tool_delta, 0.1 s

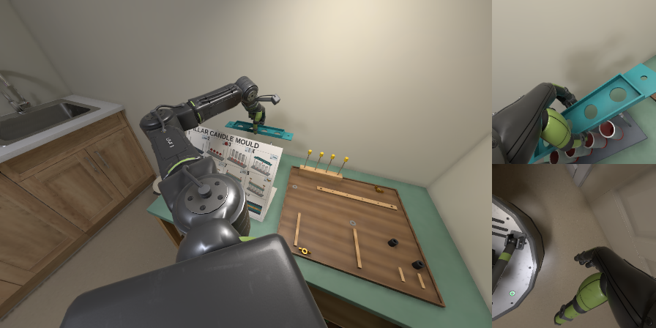R 196 988 -373, -74 67 1, 67 74 -8, 96, tips 15 -12 123, 21 106 124, 4 106 125, -13 107 122, -28 104 102. L 56 378 669, 1 100 -1, -38 0 -92, 51, tips 15 -13 124, 23 -79 125, 6 -79 126, -10 -42 56, -22 -42 51. Base. Head 73 42. Camera 1426, 0 67 74, 100 0 0

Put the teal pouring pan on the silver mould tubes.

R500500500t500500500i500500500r500500500 L455493503500500501485t501482497i499509499m500510498r500500501l501500500 B500500500
